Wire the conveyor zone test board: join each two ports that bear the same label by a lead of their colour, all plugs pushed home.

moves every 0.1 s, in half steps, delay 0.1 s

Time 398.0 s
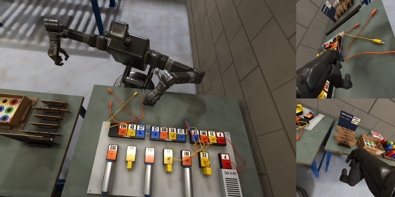C562 R372690413524597491467500405013t518527606i517566608m507543574r490540566l479539559e341693495 L518713356508599486588500548029t516484607i516422608m506456574r490460566l478461559e599696406

hold
hold
hold
hold
hold
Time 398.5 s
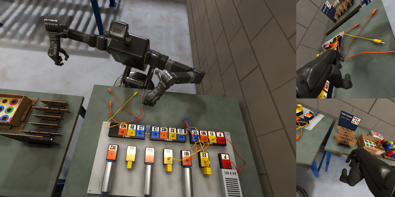C562 R372690413524597491467500405013t518527606i517566608m507543574r490540566l479539559e341693495 L518713356508599486588500548029t516484607i516422608m506456574r490460566l478461559e599696406

hold
hold
hold
hold
hold
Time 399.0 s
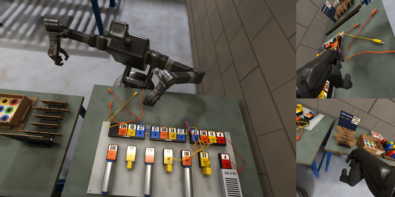C562 R372690413524597491467500405013t518527606i517566608m507543574r490540566l479539559e341693495 L518713356508599486588500548029t516484607i516422608m506456574r490460566l478461559e599696406

hold
hold
hold
hold
Lt501501502i500498503
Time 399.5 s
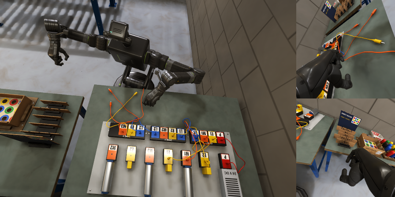C562 R372690413524597491467500405013t518527606i517566608m507543574r490540566l479539559e341693495 L518713356508599486588500548029t516484607i516422608m506456574r490460566l478461559e599696406

Lt502506510i499492512
Lt501515516i498481516
Lt498523513i500477511
Lt499520506i501487504
Lt500512501i501493500
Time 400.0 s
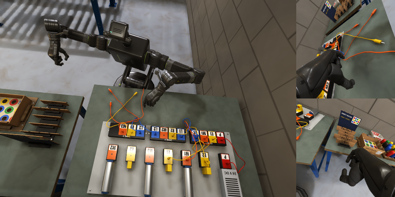C562 R372690413524597491467500405013t518527606i517566608m507543574r490540566l479539559e341693495 L518713356508599486588500548061t516503623i514398624m506456574r490460566l478461559e599696406

Lt499505499
Lt499502499
Lt499499501i500502501
Lt499490501i500512501
Lt500484501i500516501
